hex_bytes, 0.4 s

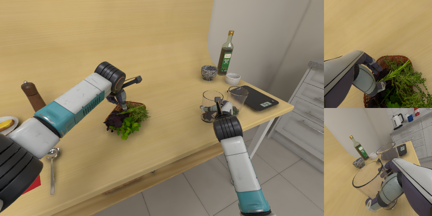R 217 389 550, -40 37 84, 90 0 43, 80, tips 15 2 122, 21 102 119, 4 91 123, -12 90 120, -28 93 103. L -168 389 543, 12 99 6, 45 0 -90, 27, tips 15 -27 122, 24 -68 123, 6 -69 123, -9 -32 79, -18 -32 70. Camera 470, 0 59 80, 100 0 0

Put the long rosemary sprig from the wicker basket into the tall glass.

7FB80F7E68008008005D380C8F37FF8007648218087CF8008008008007FD7F080180A815801800800800B55800800800800800800800800800800800800800800800
